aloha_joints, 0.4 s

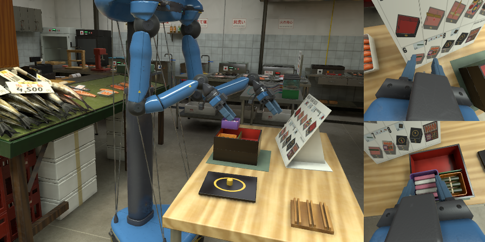R joints -41 -13 130 -21 -77 27, 429 -21 995, 70 13 -71, 18 -98 0, 55. L joints 15 3 111 22 -74 -29, 583 267 987, 70 -19 -69, -26 -97 0, 42. Torso joints 741. Base. Camera 894 -1407 1345, -45 86 -25, 88 47 2
[0.263, 0.051, 1.946, 0.388, -1.285, -0.499, 0.44, -0.707, -0.227, 2.265, -0.369, -1.338, 0.479, 0.58, 0.741, 0.000, 0.000, 0.000]

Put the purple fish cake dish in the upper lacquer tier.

[0.263, 0.050, 1.947, 0.388, -1.285, -0.499, 0.44, -0.710, -0.240, 2.238, -0.374, -1.301, 0.494, 0.62, 0.741, 0.000, 0.000, -0.001]
